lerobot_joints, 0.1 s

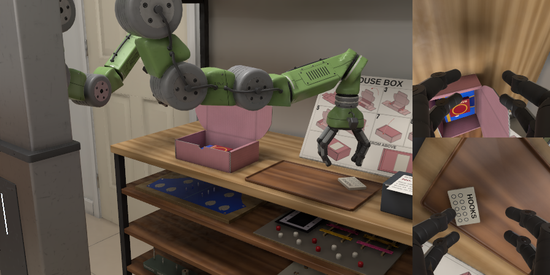R joints 23 21 50 31 46 -128 -109, 576 -404 858, -1 1 -100, -66 75 1, 65, tips 18 -41 146, 18 40 146, -18 40 146, -18 -40 147. L joints 11 -10 67 70 69 -139 -131, 558 220 957, 34 -20 -92, 94 1 34, 54, tips 19 35 146, 18 -35 147, -18 -35 147, -18 35 147. Torso joints 676. Base. Camera -553 -923 1266, 72 64 -28, 67 -75 -1
{"right_j1.pos": 22.9, "right_j2.pos": 21.2, "right_j3.pos": 49.5, "right_j4.pos": 31.0, "right_j5.pos": 46.2, "right_j6.pos": -128.0, "right_j7.pos": -108.6, "right_grip.pos": 51, "right_thumb_x.pos": 18.3, "right_thumb_y.pos": -40.7, "right_thumb_z.pos": 146.4, "right_index_x.pos": 18.4, "right_index_y.pos": 40.1, "right_index_z.pos": 146.4, "right_middle_x.pos": -18.4, "right_middle_y.pos": 40.0, "right_middle_z.pos": 146.5, "right_ring_x.pos": -18.4, "right_ring_y.pos": -39.7, "right_ring_z.pos": 146.7, "left_j1.pos": 10.7, "left_j2.pos": -9.9, "left_j3.pos": 66.9, "left_j4.pos": 69.9, "left_j5.pos": 69.3, "left_j6.pos": -139.0, "left_j7.pos": -131.2, "left_grip.pos": 43, "left_thumb_x.pos": 18.6, "left_thumb_y.pos": 34.8, "left_thumb_z.pos": 146.4, "left_index_x.pos": 18.4, "left_index_y.pos": -34.8, "left_index_z.pos": 146.7, "left_middle_x.pos": -18.4, "left_middle_y.pos": -34.7, "left_middle_z.pos": 146.5, "left_ring_x.pos": -18.4, "left_ring_y.pos": 34.7, "left_ring_z.pos": 146.8, "t1.pos": 676.1, "forward.pos": 0.0, "left.pos": 0.0, "turn_left.pos": 0.0}

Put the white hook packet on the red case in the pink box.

{"right_j1.pos": 25.7, "right_j2.pos": 28.7, "right_j3.pos": 40.6, "right_j4.pos": 30.3, "right_j5.pos": 43.1, "right_j6.pos": -123.7, "right_j7.pos": -121.6, "right_grip.pos": 51, "right_thumb_x.pos": 18.3, "right_thumb_y.pos": -41.2, "right_thumb_z.pos": 146.9, "right_index_x.pos": 18.4, "right_index_y.pos": 40.2, "right_index_z.pos": 146.3, "right_middle_x.pos": -18.4, "right_middle_y.pos": 40.0, "right_middle_z.pos": 146.3, "right_ring_x.pos": -18.4, "right_ring_y.pos": -39.8, "right_ring_z.pos": 146.5, "left_j1.pos": 10.7, "left_j2.pos": -9.9, "left_j3.pos": 67.0, "left_j4.pos": 69.9, "left_j5.pos": 69.4, "left_j6.pos": -139.1, "left_j7.pos": -131.2, "left_grip.pos": 43, "left_thumb_x.pos": 18.6, "left_thumb_y.pos": 35.1, "left_thumb_z.pos": 146.3, "left_index_x.pos": 18.4, "left_index_y.pos": -35.1, "left_index_z.pos": 146.9, "left_middle_x.pos": -18.4, "left_middle_y.pos": -34.5, "left_middle_z.pos": 146.9, "left_ring_x.pos": -18.4, "left_ring_y.pos": 35.1, "left_ring_z.pos": 146.8, "t1.pos": 676.1, "forward.pos": 0.0, "left.pos": -0.1, "turn_left.pos": 0.0}
